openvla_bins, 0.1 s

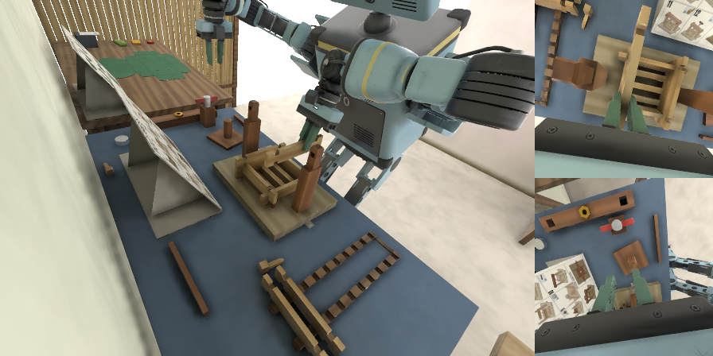R -188 -422 874, -12 76 64, 80 -31 51, 28. L 101 -92 679, -35 82 45, -60 -57 57, 11. Base. Camera 567, 11 -75 -65

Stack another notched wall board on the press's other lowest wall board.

128 128 128 128 128 128 64 126 141 139 128 128 128 1 128 128 128
